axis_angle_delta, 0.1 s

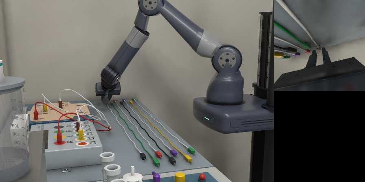R 488 -364 888, 0 -79 -62, 100 -1 0, 21. Base. Camera 718 1206 1237, -23 -95 -20, -97 24 -2

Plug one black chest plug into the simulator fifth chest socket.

position: 0.0 -1.1 -1.1; rotation: 0.20 -0.47 0.86 0.1
base: 0.0 0.0 0.0
